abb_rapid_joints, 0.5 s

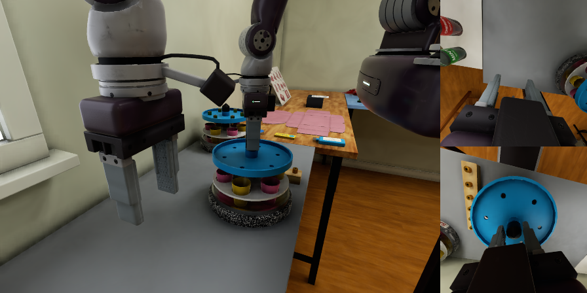R joints -34 30 35 96 -1 19 -167, 356 12 171, 0 -1 -100, -37 93 -1, 39. L joints 25 31 20 108 0 20 -26, 383 340 211, 0 0 -100, -1 -100 0, 55. Torso joints 866. Base. Camera 209 515 370, 39 -84 -38, -91 -42 -1
T_ROB_R: MoveAbsJ [-34.3,30.2,35.2,96.2,-0.9,18.6,-166.7], vmax, fine, tool0;
T_ROB_R: g_MoveTo 39.0;
T_ROB_L: MoveAbsJ [25.0,31.3,19.9,108.5,0.1,20.3,-25.8], vmax, fine, tool0;
T_ROB_L: g_MoveTo 54.9;
Set_torso [865.8];
Set_base [0.0,0.0,0.0];

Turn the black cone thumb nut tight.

T_ROB_R: MoveAbsJ [-33.9,30.4,35.2,95.8,-0.2,19.0,-145.8], vmax, fine, tool0;
T_ROB_R: g_MoveTo 27.0;
T_ROB_L: MoveAbsJ [24.9,31.3,19.8,108.4,0.0,20.3,-25.6], vmax, fine, tool0;
Set_base [0.1,0.0,0.0];
